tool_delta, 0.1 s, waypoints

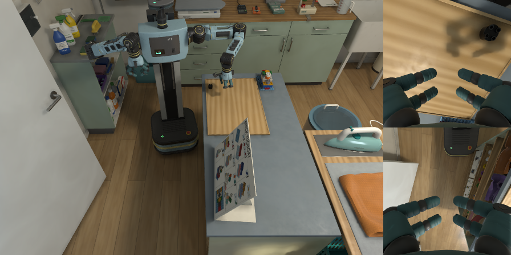R -331 891 1206, 0 100 0, 99 0 16, 19, tips 19 -18 109, 19 17 109, -19 17 109, -19 -17 109. L 197 1103 1348, 1 100 1, -24 -1 97, 31, tips 19 24 109, 19 -24 109, -19 -24 109, -19 23 109. Base. Camera 2037, -2 75 67, 100 3 0

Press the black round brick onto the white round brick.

R500500500500500500499t500500500i500500499m500500500r500501500 L565487514501501530501t500500500i500500500m500500500r500500500 B500500500
